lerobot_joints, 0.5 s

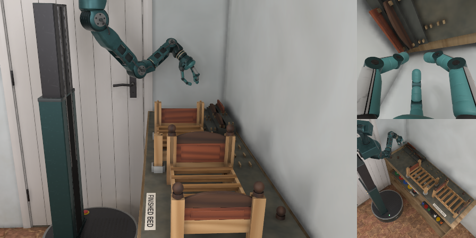R joints -40 37 87 -49 -96 -98, 576 277 217, 40 14 -91, -59 79 -14, 31, tips 0 -24 153, 21 12 152, -20 12 152. Torso joints 770. Base. Camera 413 -1610 580, 4 95 -30, 100 -4 2
{"j1.pos": -39.8, "j2.pos": 36.8, "j3.pos": 86.6, "j4.pos": -49.0, "j5.pos": -96.4, "j6.pos": -97.8, "grip.pos": 21, "thumb_x.pos": 0.0, "thumb_y.pos": -24.2, "thumb_z.pos": 152.6, "index_x.pos": 20.5, "index_y.pos": 11.8, "index_z.pos": 152.4, "middle_x.pos": -20.4, "middle_y.pos": 11.8, "middle_z.pos": 152.0, "t1.pos": 769.8, "forward.pos": 0.0, "left.pos": 0.0, "turn_left.pos": 0.0}

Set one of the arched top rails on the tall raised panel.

{"j1.pos": -39.5, "j2.pos": 36.7, "j3.pos": 86.8, "j4.pos": -48.8, "j5.pos": -96.3, "j6.pos": -98.0, "grip.pos": 22, "thumb_x.pos": 0.0, "thumb_y.pos": -24.2, "thumb_z.pos": 152.6, "index_x.pos": 20.3, "index_y.pos": 11.6, "index_z.pos": 152.2, "middle_x.pos": -20.3, "middle_y.pos": 11.4, "middle_z.pos": 152.1, "t1.pos": 769.8, "forward.pos": 18.0, "left.pos": 0.7, "turn_left.pos": 4.0}
